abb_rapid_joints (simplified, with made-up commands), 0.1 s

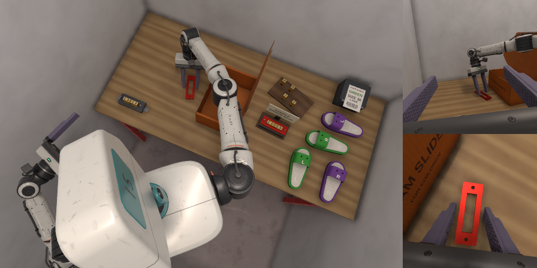R joints 76 18 -88 27 -82 97 -148, 541 -250 845, -36 16 -92, 40 92 0, 52. L joints -16 31 25 135 109 -59 139, 384 166 1122, 51 -86 0, -85 -51 14, 128. Torso joints 399. Base. Camera 54 -131 1940, 22 -8 -97, -33 -95 0
T_ROB_R: MoveAbsJ [76.0,18.0,-88.1,27.2,-81.7,96.5,-147.8], v10, fine, tool0;
T_ROB_R: g_MoveTo 52.3;
T_ROB_L: MoveAbsJ [-15.8,31.1,25.2,135.5,108.7,-59.0,138.9], v10, fine, tool0;
T_ROB_L: g_MoveTo 128.0;
Set_torso [398.9];
Set_base [0.0,0.0,0.0];

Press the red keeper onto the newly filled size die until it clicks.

T_ROB_R: MoveAbsJ [75.3,18.2,-88.1,27.8,-81.8,95.7,-147.6], v80, fine, tool0;
